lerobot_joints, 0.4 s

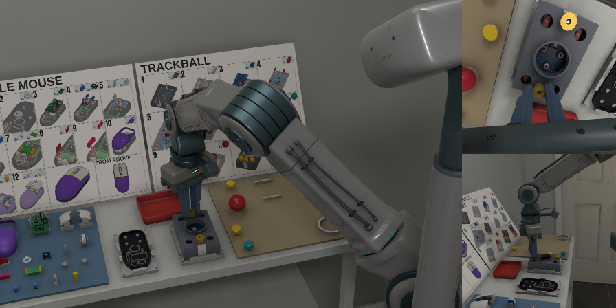R joints -41 43 -44 93 34 58 161, 597 114 880, 0 1 -100, -9 100 1, 16. Torso joints 452. Camera -543 784 1857, 70 -47 -54, -57 -82 -2
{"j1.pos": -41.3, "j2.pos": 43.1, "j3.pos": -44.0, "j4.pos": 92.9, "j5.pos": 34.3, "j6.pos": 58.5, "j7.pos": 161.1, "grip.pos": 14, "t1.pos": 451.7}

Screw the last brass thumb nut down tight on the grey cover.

{"j1.pos": -42.4, "j2.pos": 43.9, "j3.pos": -45.9, "j4.pos": 93.0, "j5.pos": 36.0, "j6.pos": 59.0, "j7.pos": 168.9, "grip.pos": 0, "t1.pos": 451.7}
